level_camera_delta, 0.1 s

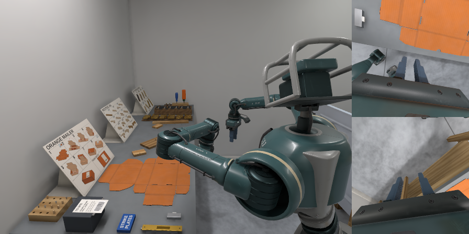R 325 507 1199, 1 100 0, -59 0 -81, 41. L 92 530 931, -26 97 3, 11 -1 99, 20. Base. Camera 656, -1 29 96, 100 3 0

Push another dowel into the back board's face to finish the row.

R500500500 L500500500 B473533489
